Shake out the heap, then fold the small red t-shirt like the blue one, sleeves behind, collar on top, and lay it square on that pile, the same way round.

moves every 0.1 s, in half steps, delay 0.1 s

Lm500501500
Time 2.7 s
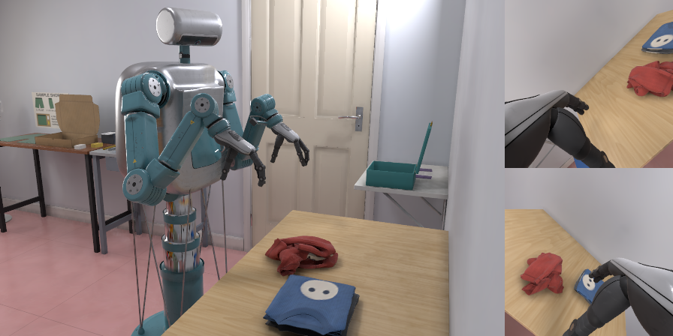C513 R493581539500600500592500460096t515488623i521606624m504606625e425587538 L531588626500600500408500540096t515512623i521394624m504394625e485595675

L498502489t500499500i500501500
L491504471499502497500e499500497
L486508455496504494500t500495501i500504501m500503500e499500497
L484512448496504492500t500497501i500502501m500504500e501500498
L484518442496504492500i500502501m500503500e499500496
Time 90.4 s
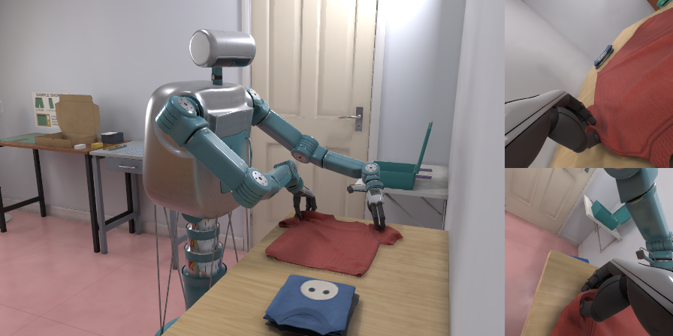C513 R547644636500600501580500560017t516530625i521563625m504562625e499592554 L609643609510593465511534593015t516468624i521438625m504438625e551588683

R500498500 L500500500
Lt499505500
Rt500498500i500502500m500502500 Lt500506500i500498500m500498500
R500498500t500497500i500503500m500503500 L500500500t500507500i500497500m500497500
Rt500497500i500503500 L500498500
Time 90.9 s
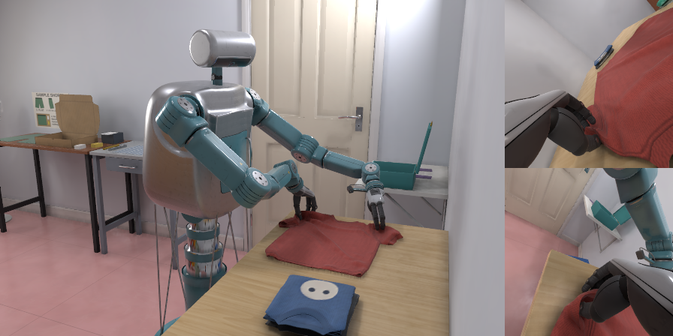C513 R547643636500600501580500560022t515528624i521565625m504566625e499592554 L609643609510593465511534593023t515473624i521434625m504434625e551588683

Lt500505500
Rt500498500i500502500m500502500 Lt500506500i500497500m500497500
Rt500497500i500502500m500502500
R500498500t500498500m500502500 L499500502t500504501
hold
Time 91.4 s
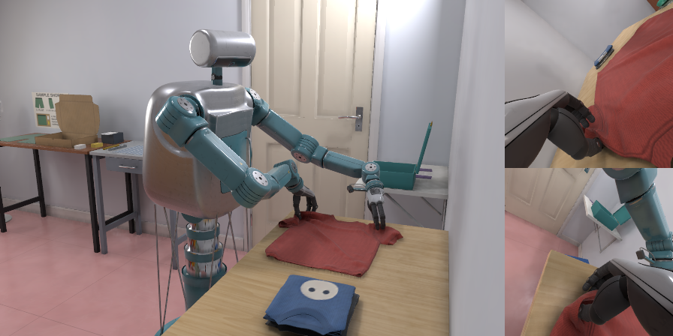C513 R547643636500600501580500560029t515525624i521569625m504569625e499592554 L609643609510593465511534593032t515478624i521431626m504431625e551588683

L500500500t501502501
Lt501502501
R500498500 L500500500
L500500500t501501501
Lt501500500
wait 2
R496500501 L502500501t501500500
R491500501501500503500 L501498503t501499500
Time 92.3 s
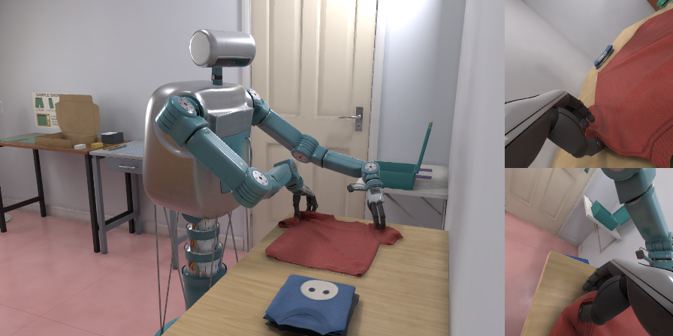C513 R547643636500600501580500560029t515525624i521569626m504569625e499592554 L609642609510593465511534593032t515477625i521431626m504430625e552588683

R489500502503500503500 L502496505501498498500
R489498502505500504500 L502496505503498499500t500499500
R488498504505500504500 L501496504t499499500
R489498502505500504500 L503494503
R487496502505500504500 L503492503502500501500
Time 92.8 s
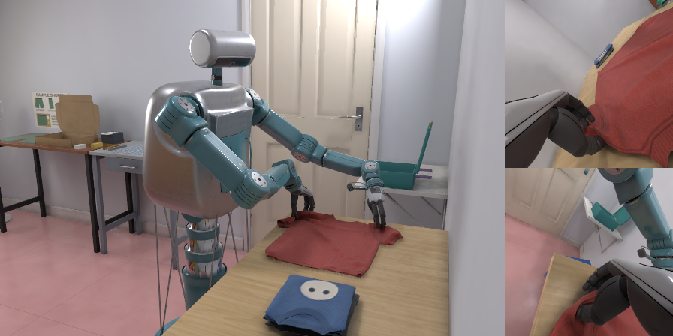C513 R544642637497600504580500560029t515525624i521569626m504569625e498593553 L610642610511593466511533594031t515476625i521431626m504430625e552588685

R485496501505500504500 L503492503
R485496501505500504500 L501492503
R487494502507500504500 L501490503503498499500
R486492504506500506500 L502488501504496499500
R485490501506500506500 L502488501504494501500
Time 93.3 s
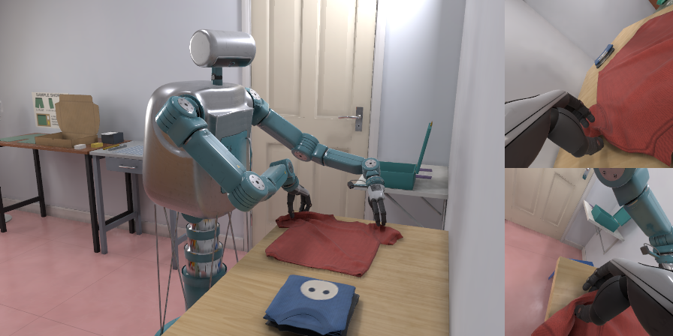C513 R540641638493599509580500560030t515525624i521569626m504569625e496594551 L610639611512594468510531595031t515476625i521431626m504430625e552587687

R483486500507500504500 L503484499503492503500
R483484500509500505500 L501480498505492504500
R483480500508500507500 L501476496505490504500
R485478499508500507500 L503476497505490504500
R491476497507502504500 L504474499505490504500
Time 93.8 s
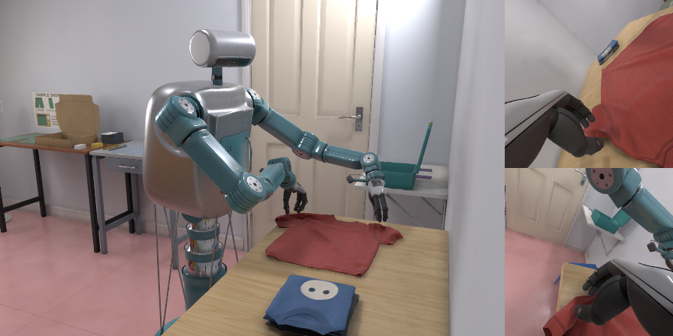C513 R535637638488598516580500560030t515525624i521569626m504569625e495594547 L611634611511596473502527596031t515476625i521431626m504430625e553585689

R494474492503504503500 L504474499507490504500
R497468484498506499500 L505476498507488504500
R502462475493510496500 L506476496505488504500
R507458467491512495500 L506478496505486504500e509484510
R512456460491510495500 L504482495502484505500e507486511
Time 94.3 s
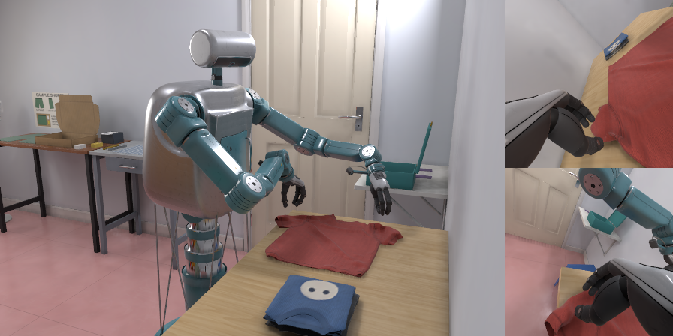C513 R535628634489598516584500555030t515525624i521569626m504569625e495592544 L612628611510597479491522597031t515476625i521431626m504430625e555581691

R516456453491510495500 L504484495501480504500
R518456449491510495500e511470468 L504484493501478503500
R516464446491510495500 L504482489501478503500
R518472443492512497500 L505482487501478504500
R519482439492516497500 L505484487501478504500
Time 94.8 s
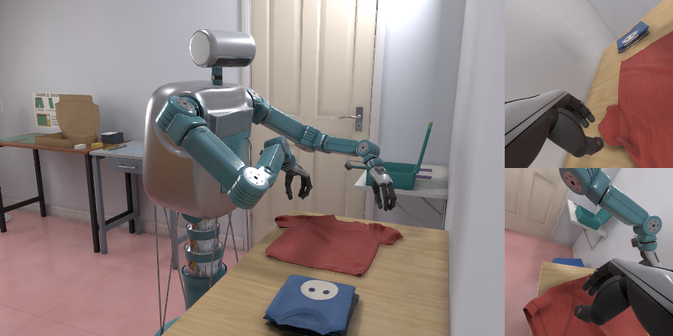C513 R539618621495599509589500546030t515525624i521569626m504569625e497586536 L613624609510598482472520594031t515476625i521431626m504430625e556579693

R521486433495520496500t500499500i500501500 L505482485501478503500
R523490426495524496500 L505484485501478503500
R526490418497524497500 L505486485501478503500t500501500
R531492411497524497500 L505488485502478505500
R532492407497524497500m500501500 L504490482502478505500
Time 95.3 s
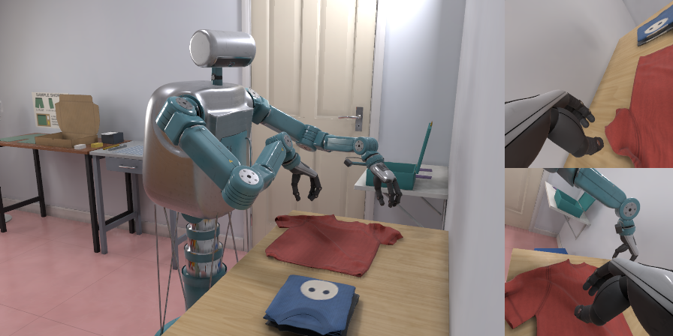C513 R545614602500600506596499529031t515524624i521570626m504569625e492584525 L615620605510598486453518587031t515476625i521431626m504430625e557579690

R531494405495524496500e474478453 L504492482501478503500
R532496407495522496500 L503494484501478503500i500499500m500499500
R533496410496522499500 L505494487501478503500
R532496412496522499500 L504496489501480503500
R531496416497522497500 L504500489501484503500
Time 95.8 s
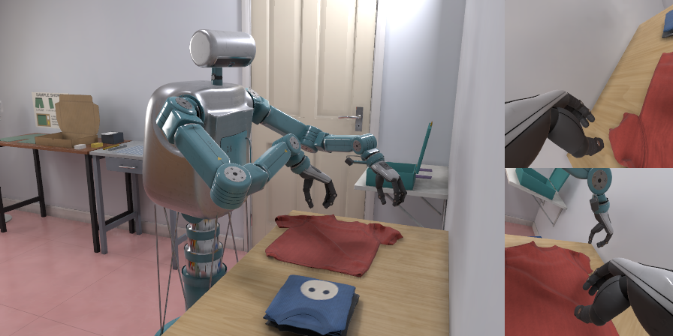C513 R554613577503600502600497508031t515524624i521570626m504570625e485579515 L616618601510599489437515576032t515477625i521430626m504430625e557579685

R529498423497522497500 L504500489501486503500
R526500431497520497500 L504500489502486501500
R524502436497516497500 L503500491502486501500
R524502443499514497500 L501500490501488503500
R523502446499512497500 L501500490499488502500
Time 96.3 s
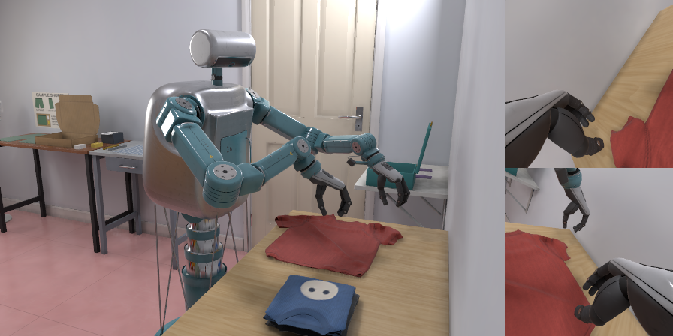C513 R561613558506600499599494491031t515524624i521570626m504570625e481577511 L617618599509599491427512567032t515477625i521430626m504430625e558580681

R521504450499512497500 L503502491500488500500
R521506452499512497500 L501504490502488501500
R520506454500512500500 L503502491502488501500
R517506455500510500500e498490493 L503502491502490501500
R517506462499510497500 L503504492502490501500
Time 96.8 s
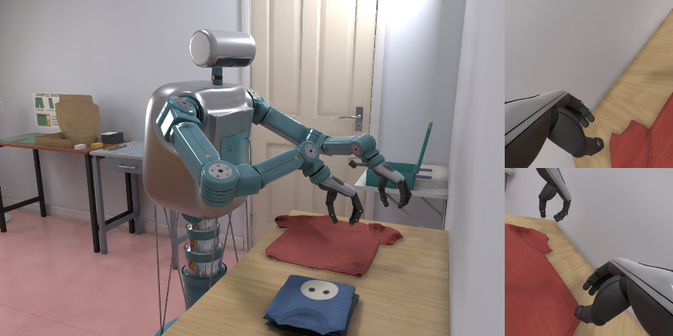C513 R567614546506600499598494480031t515524624i521570626m504570625e480576509 L617618596509599493420511559032t515477625i521430626m504430625e557581676

R517508463499510497500 L501504492501490503500
R515508467501508498500 L501504492501490503500
R515508469501508498500 L503504492500490500500
R512510472498508499500 L502504494500492500500
R512508477498508499500 L500504494502494501500
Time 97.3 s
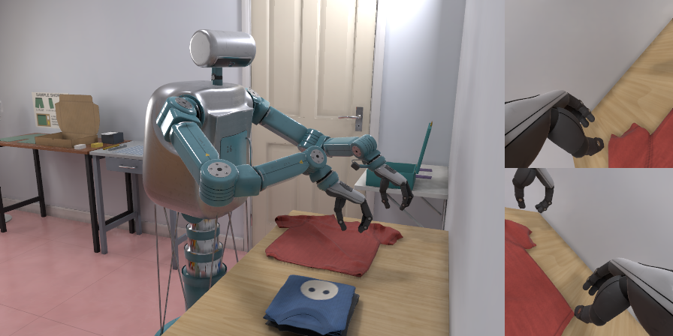C513 R571616536508600498596492473031t515524624i521570626m504570625e480576509 L618619594508599494415510552032t515477625i521430626m504430625e557581672

R512508479500506500500 L502504494502494501500
R509506480501506498500 L502506494500494500500
R505504487 L499504497500496500500
hold
R500500500
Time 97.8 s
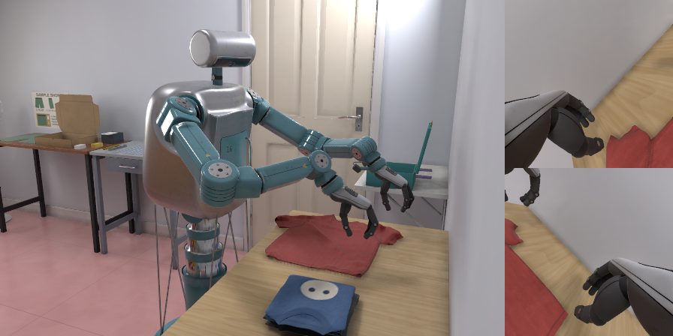C513 R573618532508600497594491468031t515524624i521570626m504570625e480576509 L618620593508600496413509548032t515477625i521430626m504430625e557581670

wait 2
R503508499499502502500 L503508499499498502500
R504518499501502503500t500499500i500501500 L505516498501496503500
R507524498501504503500 L505522498501496503500
R507528498501504504500 L505524498502496505500
R507532498502504505500 L505528498502496505500
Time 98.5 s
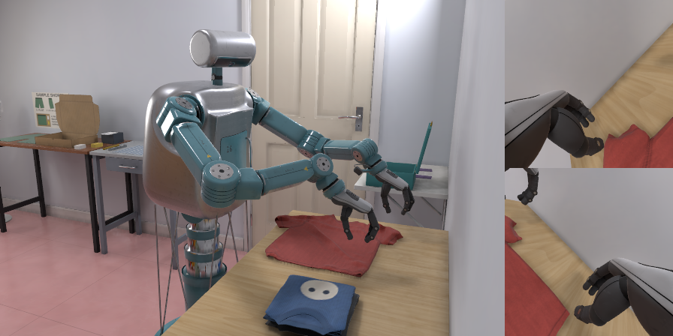C513 R574621531506600498594493466032t515523624i521571626m504570625e481577511 L619624593506600496411507546032t515477625i521430626m504430625e556581668

R505534498502506505500m500501500 L506530496502496505500t500501500i500499500m500499500
R505536498502506505500 L506534496502494505500
R505538498502506505500 L505534498502494505500
R505540498501506504500 L504534499502494505500
R504538499501504504500 L503534497503496503500
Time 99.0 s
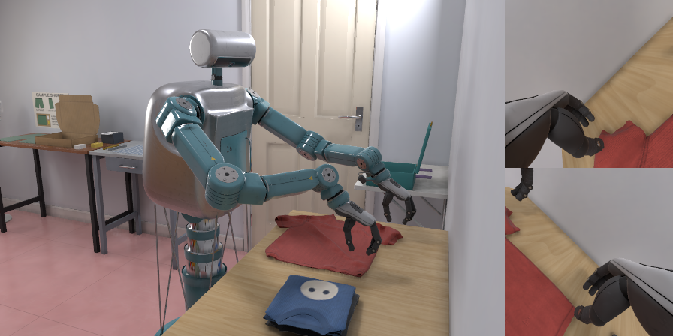C513 R576631531501600500592499461033t515523624i521571626m504571626e484581515 L620632592501600499409501542034t515477625i521429626m504429625e555582662

R503536499e506506508 L503534499
R500536500e502506507 L503532499500498500500
R500532500 L502530501
R500530500 L500526500
R501528498 L498524499
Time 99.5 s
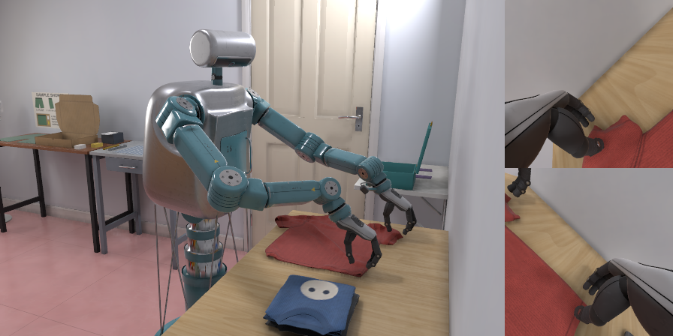C513 R576640531500600500592500460033t515523624i521571626m504571626e484583518 L620640592500600500408500540034t515478625i521429626m504429625e553583659

R500522500 L500520500
R500512500
hold
L500500500
hold
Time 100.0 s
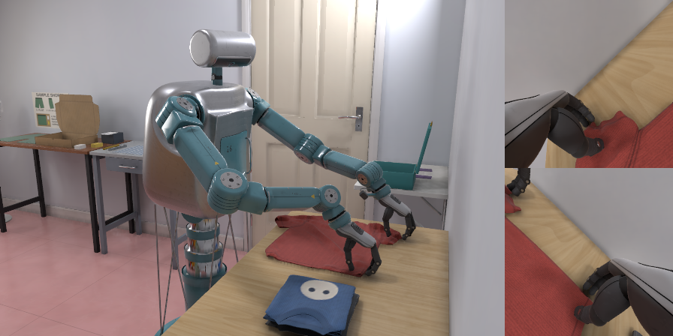C513 R576644531500600500592500460033t515523624i521571626m504571626e484584518 L620644592500600500408500540034t515478625i521429626m504429625e553583658

hold
R500500500
R500504500 L500504500
R500506500 L500506500
R500506500 L501506498
R500506500t501499500 L500506500
R500508500 L500508500
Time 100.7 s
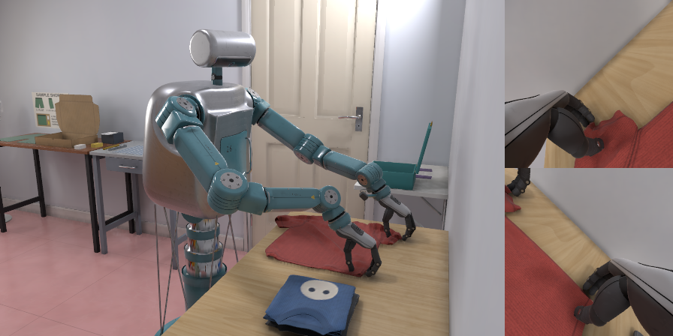C513 R576644531500600500592500460033t514523624i521571626m504571626e484584519 L620644592500600500408500540034t515478624i521429626m504429625e552583657

Lt501500500
hold
Rt501501500i500498500m500499500 Lt501496500i500503500m500501500
Rt501508499i500494499m500497499 Lt501489498i500508498m500504499
Rt501502500i500498500m500499500 L500506500t502481495i499512497m500506498
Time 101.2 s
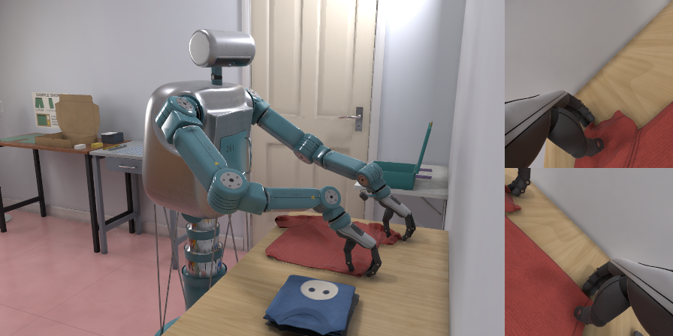C513 R576645531500600500592500460031t514523624i521569625m504570625e485584519 L620645592500600500408500540030t515475624i521432625m504430625e552583657

Rt501509499i499494499m500497499 Lt502481495i499511497m500507498
Rt501500500i500499500m500498500 Lt502481494i500511497m501507498
Rt501504500i500497500 Lt501489497
Rt502512497i500492498m500496499 L500504500t500496499i500504499m500503500
Rt502522494i499486496m500493498 L502506501t500500501i500502500
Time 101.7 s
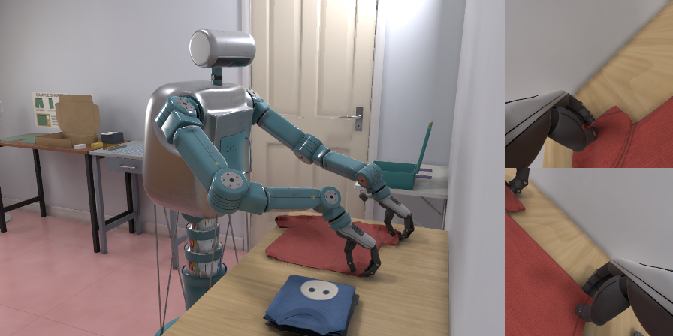C513 R576645531500600500592500460021t515529623i521563625m504567625e485584519 L620645592500600500408500540003t516458620i521442623m505438623e552584657

Rt502518495i499489496 L502508501t500503502i500500501m500501501
Rt500506498i500496499 L500508500t499505502m500500501
Rt500499501i500499501m500499501 Lt499505502i500499501
R500504500t499496502i500501501m500500501 Lt499506502i500498501
R500506500t499495502i500501501 L499508502t500506502m500499501
Rt499495502 Lt500506502
Rt499495502m500500501 Lt500506502i500498501
R498508499t499494502i500502501 Lt500506502i500498501
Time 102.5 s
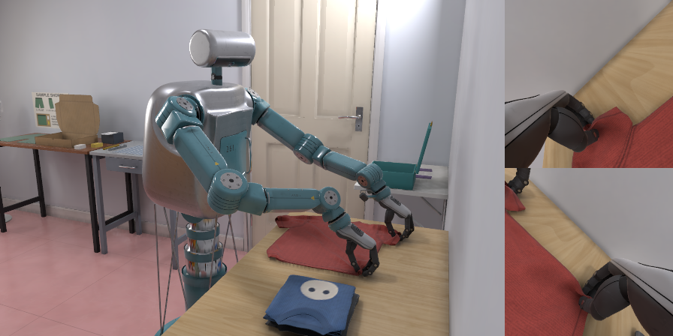C513 R576645531500600500592499460007t516538622i521558625m504561625e485584519 L621645591501600499408501540008t515462622i521440625m504438625e552583657

hold
Rt499493502i500503501m500501500 L499508504t500507502i500497501m500499501
Rt499492502i501505501m500502500 Lt500508502i500496501m500498501
R498508499i501506501m500503500 Lm500498500
Rt500491502 Lt499508502i500497500
Rt500491502i500505500 Lt499508502i500497500
Rt500497501i500499500 L499508502t500502501i500502500m500501500
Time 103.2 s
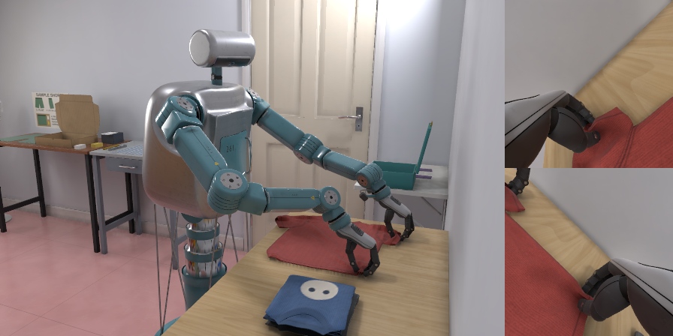C513 R576645531500600500592499460014t515535623i521563625m504564625e485584519 L621645591500600499408501540014t515465623i521437625m504436625e552583657

Rt500505499i499493498m500497499 Lt500496499i500506499m500503499
R497508501t501514496i499487496m500494498 Lt501489497i500510498m500505499
Rt502521492i499484494m500492497 Lt501487496i499510497m500505498
R501506498t503520491i500487495m500493497 Lt502482493i499512495m500507498
Rt502518492i500488495 Lt502482492i499513494m500507497
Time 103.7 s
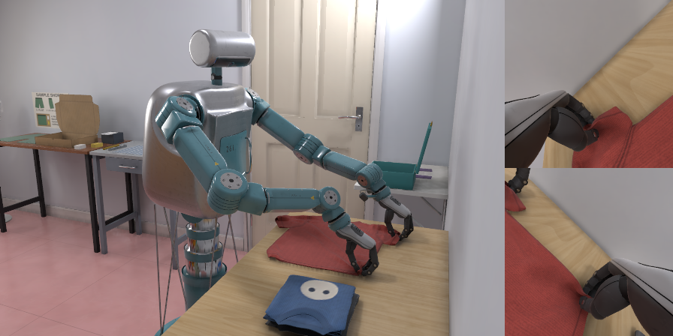C513 R576645531500600500592500460000t516542621i521556623m504558623e485585519 L620645592500600500408500540003t515460622i521443624m504440624e552583657

Rt502518492i499487495m500496499 Lt503480491i500514494m500507498
R500506500t502518492i498486495 Lt503479491i500515494
Rt502519492m501496499 L499506502i499515494
R499508497i499485494m501495498 L499508502t503478490i498516493m501506497
R499508497t503520491i500484494 Lt503479491i498516494
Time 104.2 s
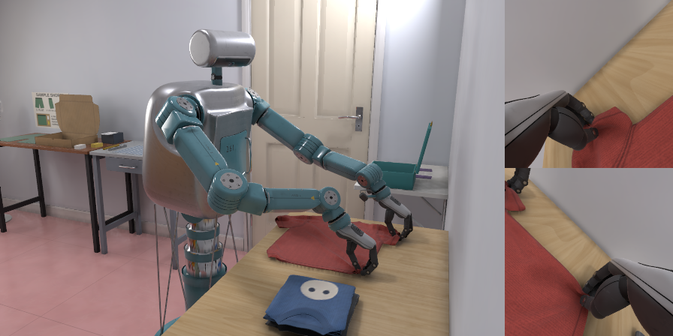C513 R576645531500600500592500460000t515543621i520556624m504556623e485585519 L620645592500600499408501540000t515458622i522443624m504443624e552584657

Rt503519492m500495499 Lt503481492i498515495m501506498
Rt503520490 Lt503479490i498516493m500507497
Rt503521490i498483493m500494498 Lt503477489i498517492m500508497
Rt502522490
Rm500494498
R498508499i498483492m500494497 Lt503477489i495516493
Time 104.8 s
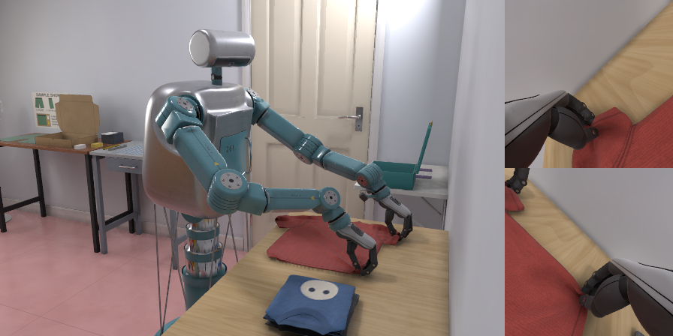C513 R576645531501600500592499460000t516543622i522555625m504555624e484585519 L620645592500600499408501540000t515458622i525445624m504443624e552584657

Rt503523489i498482492
Rm501493497
Li500517492m501508496
Lm501509496
hold
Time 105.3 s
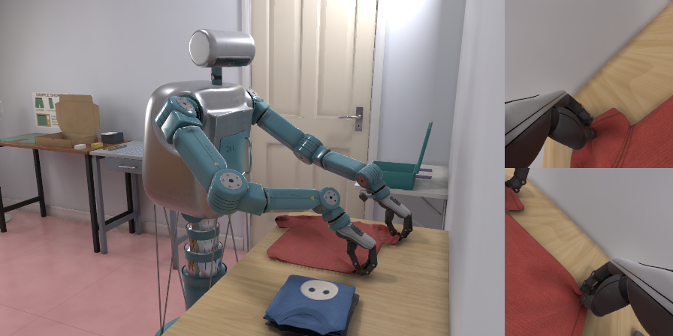C513 R576645531500600500592499460000t516543622i525554625m505554624e484585519 L620645592501600499408501540000t513458622i523445624m504443624e552584657

Lt505477489i496515493
hold
hold
R497506501 L497502501
R497502501502502501500 L495494502
R496498501500502500500 L494484504500502500500t505477489
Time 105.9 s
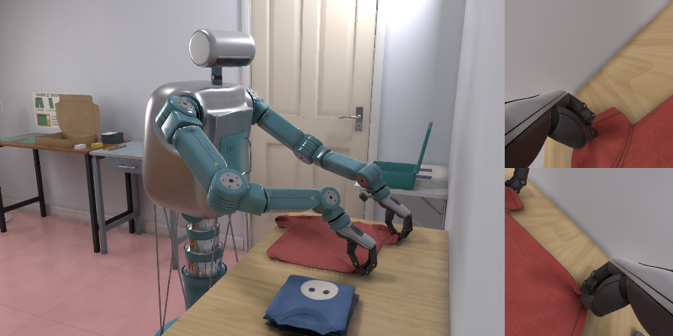C513 R576645531500600500592499460000t516543622i525554625m505554624e484585519 L620645592500600500408500540000t513458622i525447624m505443625e552584658

R495494502499500497500 L492476504499502497500
R495490502498500495500 L490474505499500496500
R495488502 L485476506499500496500
R493488502498500495500 L485474507498500495500
R492488504498500495500 L482474509496500494500
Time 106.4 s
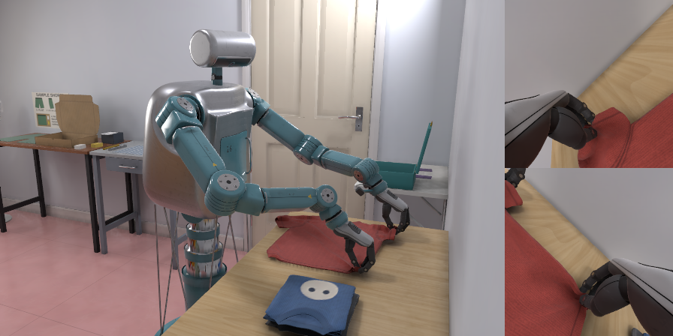C513 R575643531503600499591497460000t516543622i525554625m505554624e482585517 L617639593503600499409504540000t513457622i525447624m505443625e552586665

R490488505498500493500 L479474512498500495500
R489488507498500493500 L475474511498500493500
R487490506496500492500 L471476511496500492500
R485490506496500492500 L470476513496500492500
R485490506496500492500 L467478516496500492500
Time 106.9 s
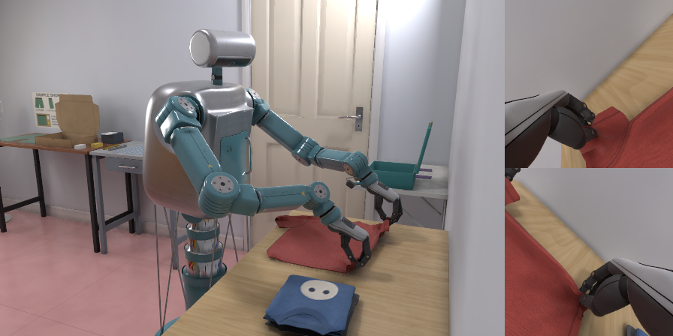C513 R572640533510599496591490460000t516543622i525554625m505554624e477586515 L611632596510599496409511540000t513457622i525447624m505443625e551590674

R484492505494500492500 L465478515496500492500
R483492507495500490500 L463482517496500492500
R482494509497500490500 L460486518497500490500e489512538
R482496509497500490500 L457490519495500490500e486512540
R482496509495500490500 L457492519495500490500
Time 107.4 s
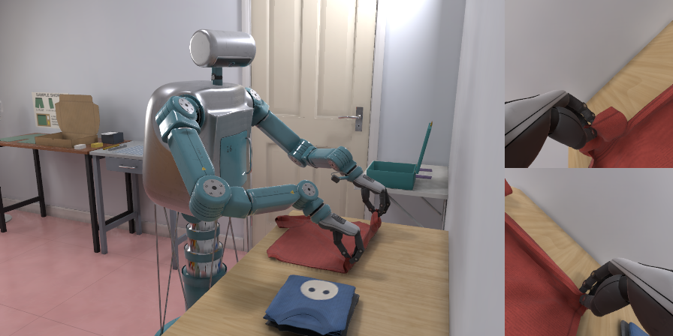C513 R568637534518598492590481460000t516543622i525554625m505554624e472588514 L602627600518598492410520539000t513457622i525447624m505443625e547593684

R480496508495500490500 L457496519495500490500
R480498508495500490500 L457500519497500490500
R480502508495500490500 L457504519495500490500
R482504509493500489500 L459506520495500490500
R483504507494500487500 L460510518495500490500
